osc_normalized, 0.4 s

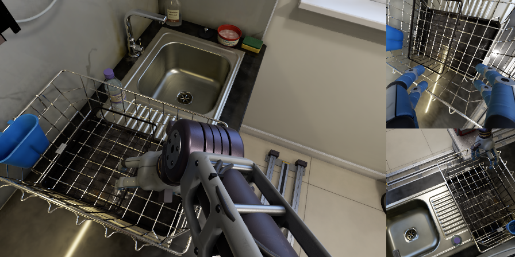R 645 -383 1139, 39 -2 -92, -86 -35 -37, 99, tips 18 -58 147, 18 57 147, -18 57 147, -18 -57 147. Base. Camera 533 -266 1618, 12 -49 -86, -94 -34 6

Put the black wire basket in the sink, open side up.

[0.032, -0.262, -0.136, 0.250, -0.161, -0.369, -0.17, 0.000, 0.051, 0.001, 0.000, -0.085, 0.000, 0.000, -0.085, 0.000, 0.000, 0.085, 0.000, 0.000, 0.000, 0.000]
